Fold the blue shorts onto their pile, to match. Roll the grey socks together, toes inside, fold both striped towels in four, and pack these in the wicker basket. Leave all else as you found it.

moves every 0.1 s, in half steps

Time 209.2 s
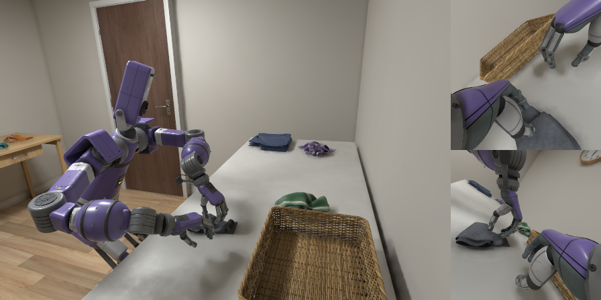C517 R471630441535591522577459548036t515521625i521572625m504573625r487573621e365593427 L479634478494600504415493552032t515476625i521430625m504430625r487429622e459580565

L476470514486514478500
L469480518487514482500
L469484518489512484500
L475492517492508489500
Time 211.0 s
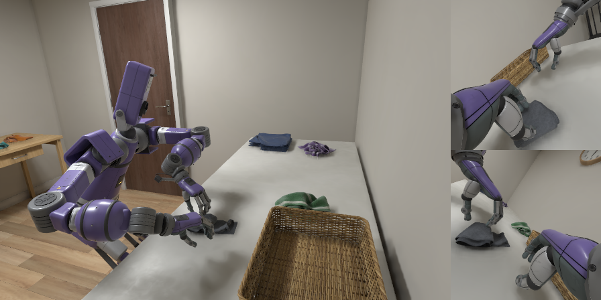C517 R471630441535591522577459548036t515521625i521572625m504573625r487573621e365593427 L464633486517598486424522562040t515480625i521426625m504426625r487425622e463581579

L491542506
L496538501
L500534498
L502526498
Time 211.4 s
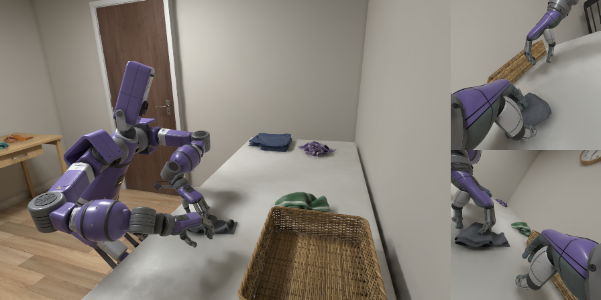C517 R471630441535591522577459548036t515521625i521572625m504573625r487573621e365593427 L462641486517597486424523561040t515480625i521426625m504426625r487425622e463587579

L502518498
L502510498e500496498
Lm499501500e500494498
L500502500
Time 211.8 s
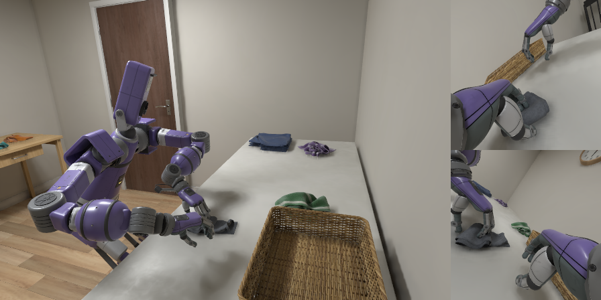C517 R471630441535591522577459548036t515521625i521572625m504573625r487573621e365593427 L463643486518597485424523561040t515480625i521426625m504426625r487425622e463587578

Li501500500
hold
Lt500499499r500501500
L502502500t500494500i500504500m500505500r500505500
L504504499502500502500t500495500
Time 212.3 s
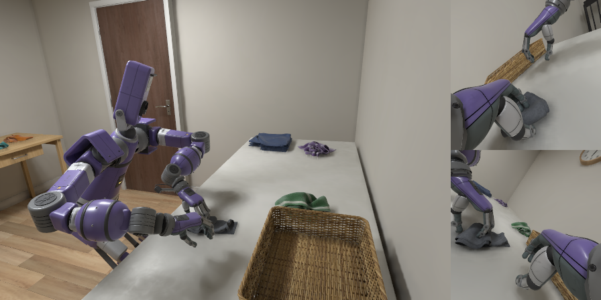C517 R471630441535591522577459548036t515521625i521572625m504573625r487573621e365593427 L463643486518597485424523561035t515478624i521427625m504428625r487428622e463587578

L504504497503500504500i500504500r500505500
L504504497503500506500t500496500i500504500m500505500r500505500
L504504497503500506500t500496500i500504500r500505500
L504504497505500503500t500496500i500504500m500505500r500506500
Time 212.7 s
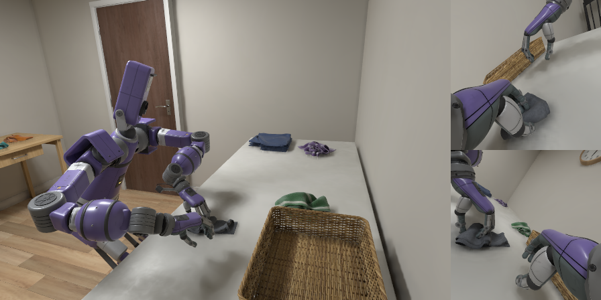C517 R471630441535591522577459548036t515521625i521572625m504573625r487573621e365593427 L464643485515598487424520562027t515473625i521432625m504431625r487433622e463587578

L504506497505500503500t500495500i500505500m500505500r500506500
L504506497503500506500t500495500i500505500r500506500
L504506497503500506500t500495500i500505500m501505500r500506500
L504508499503500506500t500494500i500505500r500507499
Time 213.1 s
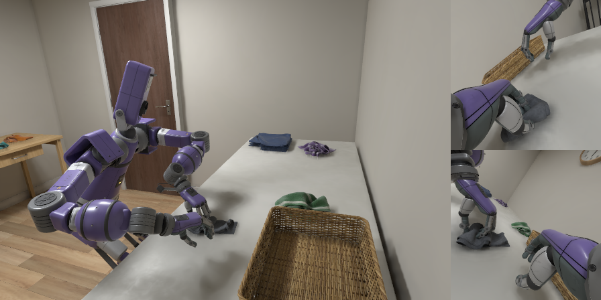C517 R471630441535591522577459548036t515521625i521572625m504573625r487573621e365593427 L465643485513598489424517562019t515470625i521436626m504436625r487439622e463586577

L504508497505500505500t500494500i500506500m500504501r500507499
L504508497t500493499i500506499m500504500r500507499
L504508497503500506500t500492499i500507499m500504500r500506499
L504510497503500506500t500496499i500507499m500505500r501507499
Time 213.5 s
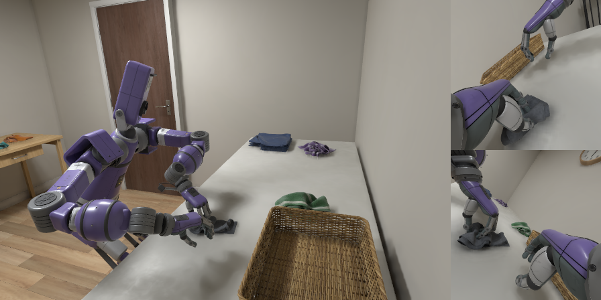C517 R471630441535591522577459548036t515521625i521572625m504573625r487573621e365593427 L465642484511599491423514563013t515467626i521440626m504440625r487444622e462586576

Lr501507499
Li499501500m500504501
Lt500494498i499502499m500499500r500502499
Lt502478493i499511496m500504498
Lt504464485i499520492m501508496
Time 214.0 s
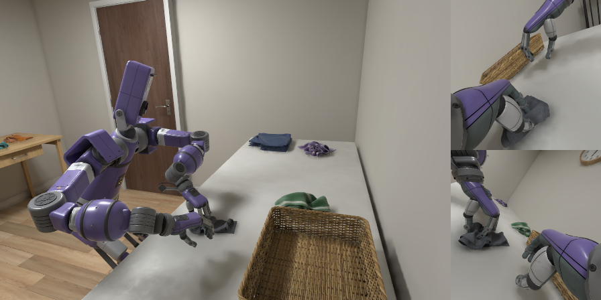C517 R471630441535591522577459548036t515521625i521572625m504573625r487573621e365593427 L466642484511599491423514563011t515467625i521441626m504441625r487446622e462586576

Lt505457477i499525488m501511495
Lt505460478
L498510502
L489508508
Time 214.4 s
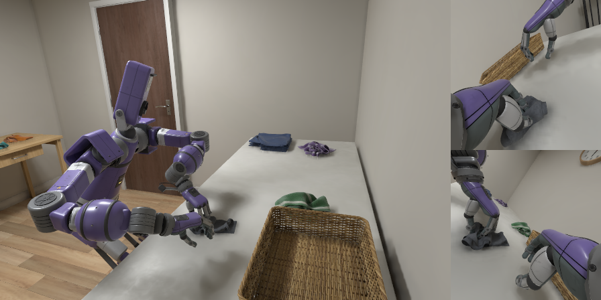C517 R471630441535591522577459548036t515521625i521572625m504573625r487573621e365593427 L466642484511599491423514563005t515462624i520441626m504442624r487446622e462586576

L478506512
L463502519
L452500525503500504500m501512495e501496504
L444500528e500494502
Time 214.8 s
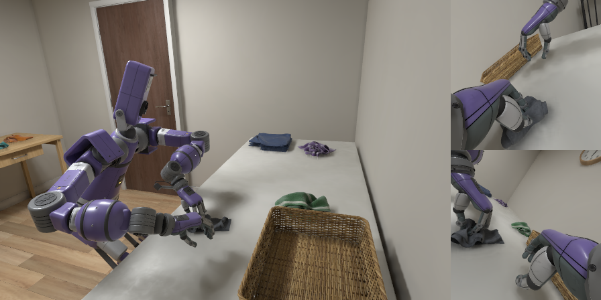C517 R471630441535591522577459548036t515521625i521572625m504573625r487573621e365593427 L459642487510599492423513563005t515461624i520441626m504442625r487446622e463585577

L444502526e500498498
L449502523502500502500
L455502520
L464502517503500504500
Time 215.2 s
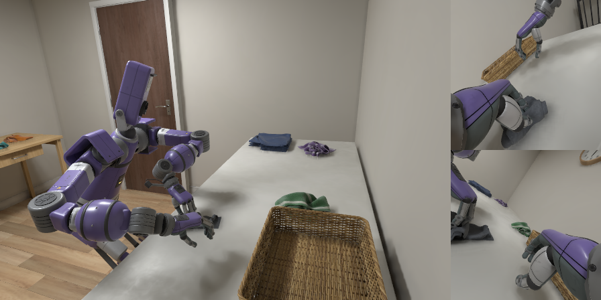C517 R471630441535591522577459548036t515521625i521572625m504573625r487573621e365593427 L449642492510599492423512563005t515462624i520441626m505442625r487446622e463585577

L472502511
L485502507
Li500526488
hold
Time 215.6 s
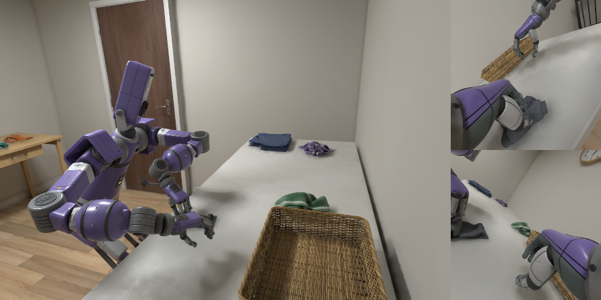C517 R471630441535591522577459548036t515521625i521572625m504573625r487573621e365593427 L445642493508599493423511563005t515462624i520441626m505442625r487446622e462586576

hold
L502498500503498504500
L504490497505496507500
L508480497508496511500
L511474494510494512500
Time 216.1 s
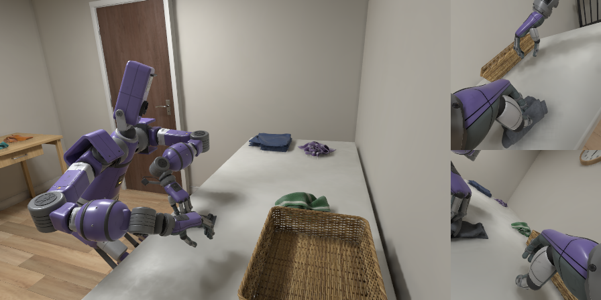C517 R471630441535591522577459548036t515521625i521572625m504573625r487573621e365593427 L446640493504600496422506562005t515462624i519441626m505442625r487446622e462585576

L517474493513492516500t505462479e499476492
L519478493513490518500e496478487
L523480492511488518500
L525482489511486518500r500502500
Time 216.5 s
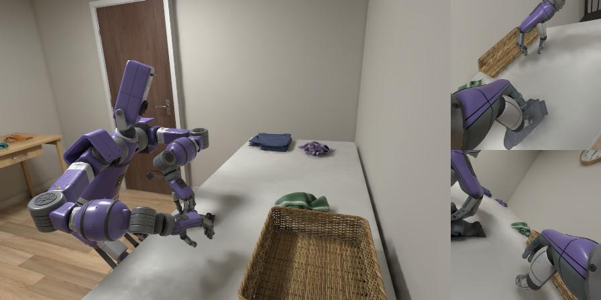C517 R471630441535591522577459548036t515521625i521572625m504573625r487573621e365592427 L449635492492600505418491556005t515462624i519441626m505442625r487446622e462581574

L526486489511488518500
L528490489511488518500
L529494491509488517500
L525496491509490515500
